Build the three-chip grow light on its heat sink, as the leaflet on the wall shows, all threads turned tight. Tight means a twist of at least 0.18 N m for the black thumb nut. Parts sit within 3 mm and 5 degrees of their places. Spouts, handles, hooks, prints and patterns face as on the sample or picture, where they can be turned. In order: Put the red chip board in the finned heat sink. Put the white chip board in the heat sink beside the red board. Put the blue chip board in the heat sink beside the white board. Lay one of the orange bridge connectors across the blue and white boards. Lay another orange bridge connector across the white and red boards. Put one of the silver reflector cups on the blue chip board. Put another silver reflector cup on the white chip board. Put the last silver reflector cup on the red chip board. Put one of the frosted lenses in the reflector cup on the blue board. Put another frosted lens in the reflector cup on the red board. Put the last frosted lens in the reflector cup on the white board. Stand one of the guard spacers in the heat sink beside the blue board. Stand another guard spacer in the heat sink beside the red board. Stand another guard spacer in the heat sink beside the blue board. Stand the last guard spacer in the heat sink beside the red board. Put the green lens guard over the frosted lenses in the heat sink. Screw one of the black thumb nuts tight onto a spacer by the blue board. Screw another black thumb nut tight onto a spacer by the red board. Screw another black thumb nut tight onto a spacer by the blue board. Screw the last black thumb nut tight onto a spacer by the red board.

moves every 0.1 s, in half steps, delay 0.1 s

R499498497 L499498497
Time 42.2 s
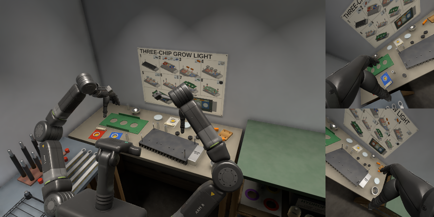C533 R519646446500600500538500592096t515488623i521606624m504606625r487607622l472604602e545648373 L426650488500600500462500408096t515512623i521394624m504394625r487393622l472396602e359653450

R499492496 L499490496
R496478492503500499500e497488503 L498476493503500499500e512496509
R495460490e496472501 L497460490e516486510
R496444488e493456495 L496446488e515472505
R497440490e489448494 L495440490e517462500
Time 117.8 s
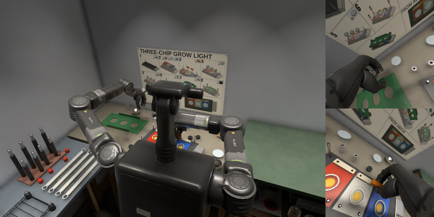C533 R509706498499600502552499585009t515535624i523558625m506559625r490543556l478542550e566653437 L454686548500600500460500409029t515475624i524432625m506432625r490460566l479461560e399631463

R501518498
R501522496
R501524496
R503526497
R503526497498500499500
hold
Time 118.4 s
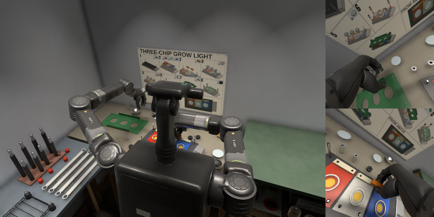C533 R509706498499600503552498585009t515535624i523558625m506558624r490543556l478542550e566653437 L454686548500600500460500409029t515475624i524432625m506432625r490460566l479461560e399631463

hold
R501520496
R501514496
R503506497
R503500497
R501494496e498504499
R501490496
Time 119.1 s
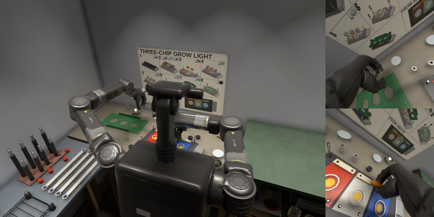C533 R509706498499600502552499585009t515535624i523558625m506559625r490543556l478542550e566652437 L454686549500600500460500409029t515475624i524432625m506432625r490460566l479461560e399632463

R501492496
R501496496
hold
hold
hold
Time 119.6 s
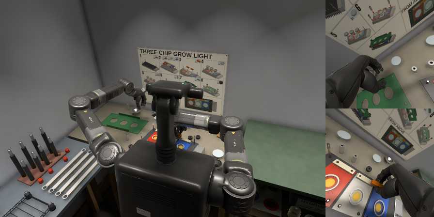C533 R509705498499600502552499585009t515535624i523558625m506559625r490543556l478542550e566653437 L454686549500600500460500409029t515475624i524432625m506432625r490460566l479461560e399631463

R501504498502498501500
R501508496502496501500
R501510496502496501500
R501510498
R501512498
R501516498
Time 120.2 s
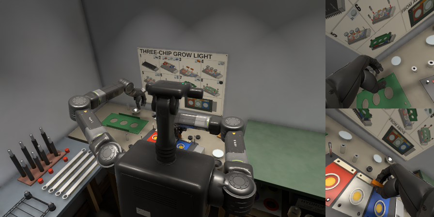C533 R509706498499600503551498586009t515535624i523558625m506559625r490543556l478542550e567653436 L454686548500600500460500409029t515475624i524432625m506432625r490460566l479461560e399631463

R501520498
R501522496
R501526496
R501528496
hold
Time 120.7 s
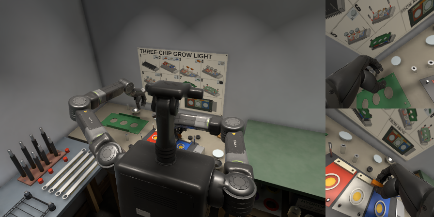C533 R509706498499600504551497586009t515535624i523558625m506558624r490543556l478542550e567654436 L454686548500600500460500409029t515475624i524432625m506432625r490460566l479461560e399631463

hold
R503520497
R503514497
R501508496
R501500496
R501494496
R501490496
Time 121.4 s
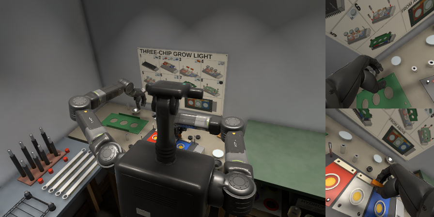C533 R509706498499600503551498586009t515535624i523558625m506559624r490543556l478542550e567653437 L454686549500600500460500409029t515475624i524432625m506432625r490460566l479461560e399631463

hold
R501496496
hold
R501500498
hold
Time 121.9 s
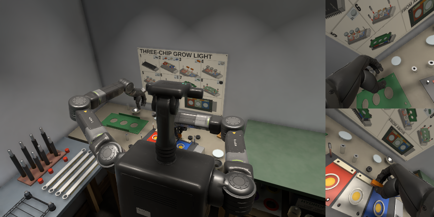C533 R509705498499600503551498586009t515535624i523558625m506559625r490543556l478542550e567653436 L454686549500600500460500409029t515475624i524432625m506432625r490460566l479461560e399631463

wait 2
R506498500499504504500
R512500502498508506500
R512504502498506506500
R504506499
R501508498
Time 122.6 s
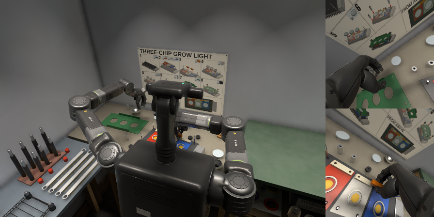C533 R510705499496600502553500585009t515535624i523558625m506559625r490543556l478542550e568653436 L454686549500600500460500409029t515475624i524432625m506432625r490460566l479461560e399631463

R501508498
R501512496
R501512496
R501512498
R501514498
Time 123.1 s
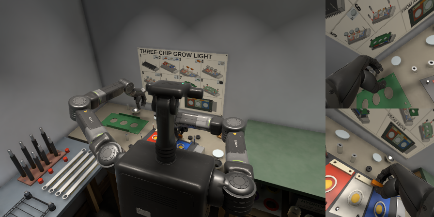C533 R510707499496600502553500585009t515535624i523558625m506559625r490543556l478542550e568654436 L454686549500600500460500409029t515475624i524432625m506432625r490460566l479461560e399631463

hold
hold
hold
R501508496t505538480i497481491m499483490
R501510496t506540478i497479491m499481490
R501512498t506541477i497479490
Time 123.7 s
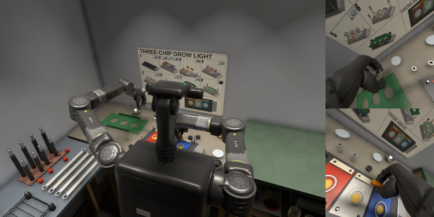C533 R510708499496600502553500585008t515535624i522558625m506558624r490543556l478542550e568655436 L454686549500600500460500409029t515475624i524432625m506432625r490460566l479461560e399631463

R503514497
hold
hold
R503514497
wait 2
R503508497
R503504497
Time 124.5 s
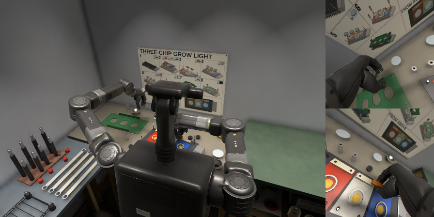C533 R510708499496600502553500585008t513535624i519558625m505558624r490543556l478542550e568655436 L454686548500600500460500409029t515475624i524432625m506432625r490460566l479461560e399631463

R503500497
R503496497
R503494497
hold
R503494499
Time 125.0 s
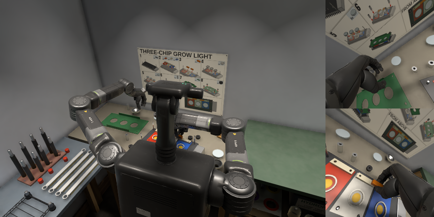C533 R510708499496600502553501585008t514535624i519558625m505558624r490543556l478542550e568654436 L454686549500600500460500409029t515475624i524432625m506432625r490460566l479461560e399631463

R503494499
R501494498
hold
hold
hold
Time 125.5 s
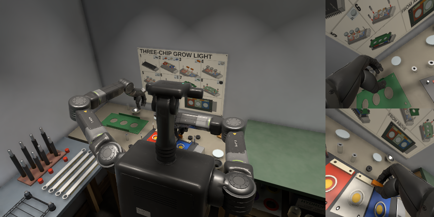C533 R510707499496600502553501585008t514535624i519558625m505558624r490543556l478542550e568654436 L454686549500600500460500409029t515475624i524432625m506432625r490460566l479461560e399631463

R503500499t506539478m500482490
R503504499t505539479i500480491m500483490
R503508497t505538480
R501510496
R499512496
R501512496500500500500t506538481i502483492m497484492
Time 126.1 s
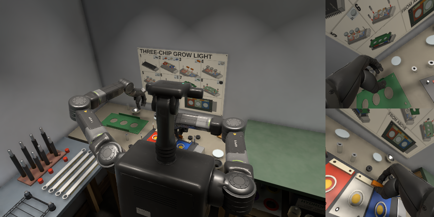C533 R510708499496600502553500585008t512534624i518556624m508557623r490543556l478542550e568654436 L454686549500600500460500409029t515475624i524432625m506432625r490460566l479461560e399631463

R501508496
R501502496
Ri499484493
R499502497
hold
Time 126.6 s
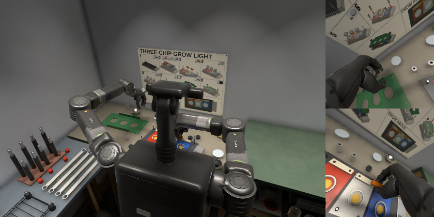C533 R510708499496600502554501584008t513534624i522557625m508558624r490543556l478542550e568654436 L454686549500600500460500409029t515475624i524432625m506432625r490460566l479461560e399631463

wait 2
Rt503520493i499492497m498491496 L515500493t500499500i500501500m500501500
R501500498t499500500i500499500m500499500 L536504490500498500500t500494499i500504499m500504499r500500498l500500499
Rt500499500i500501500m500501500 L568510482500494500500t500499500i500501500m500501500r500500499
R501500498t500499500i500501500m501501500 L591514478500492500500l500501500
R499498496t500499500i500502500m500502500 L608516471502490501500r500500501l500500501
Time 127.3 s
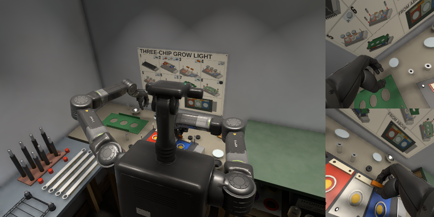C533 R510708499496600502554500584012t513532625i522558625m508559624r490543556l478542550e568654436 L461687547500600500461500408023t515472624i524434625m506434625r490460565l479461559e401631465

R499494496t500498500i500503500m500503500 L613518471502490501500i500499500e567482533
R501480496t501493499i500509500m500509500r500500503l500499503 L615518472500490500500e576478532
R507466494t501495499i501508500m499507500r500499504 L612516473500490500500e578486531
R530450483t501497500i501505500m499504501r500498507l501498506 L610516472500490500500e581492528
R555444467500498500500l500499503 L613518471501490498500e590496528
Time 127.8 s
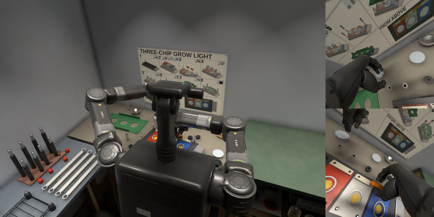C533 R511705499496600502553500585025t514526624i523566625m508567624r490542558l478541553e568653436 L488692541500600500469500405026t515474624i524432625m506433625r490460566l479461560e418626472

R578450454500496500500m499500501r500500504 L615518472501490498500e595500524
R592464446499494497500m499500500r500500502l500500502 L615518472500490500500e599504519
R600476443499494497500r500500502 L613520471500490500500e603508514
R600476443499494497500e599496445 L612518473500490500500e607510509
R598476442498494499500r500500502l501500502 L610518472500490500500e608514501
